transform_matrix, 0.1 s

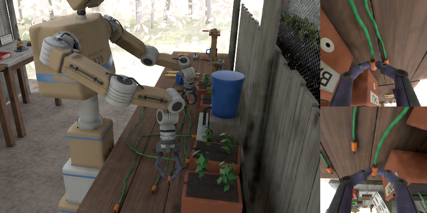R 457 -345 87, 9 -39 -92, 99 11 5, 8, tips 0 -10 145, 0 14 145. L 471 444 59, 4 38 -92, -98 17 3, 9, tips 0 11 145, 0 -14 146. Base. Camera 588 -1269 809, -16 90 -41, 98 17 0
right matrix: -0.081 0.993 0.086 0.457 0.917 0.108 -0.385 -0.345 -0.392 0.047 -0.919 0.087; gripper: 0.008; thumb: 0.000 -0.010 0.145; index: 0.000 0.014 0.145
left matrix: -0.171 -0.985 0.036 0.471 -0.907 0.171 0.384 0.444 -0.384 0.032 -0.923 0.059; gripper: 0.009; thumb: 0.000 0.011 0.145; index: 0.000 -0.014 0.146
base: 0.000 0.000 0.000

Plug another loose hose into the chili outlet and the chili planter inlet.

right matrix: -0.190 0.970 0.153 0.460 0.904 0.233 -0.357 -0.317 -0.382 0.070 -0.921 0.104; gripper: 0.000; thumb: 0.000 0.005 0.138; index: 0.000 -0.010 0.133
left matrix: -0.282 -0.958 0.058 0.468 -0.880 0.283 0.382 0.451 -0.383 0.057 -0.922 0.075; gripper: 0.000; thumb: 0.000 -0.002 0.139; index: 0.000 0.007 0.136
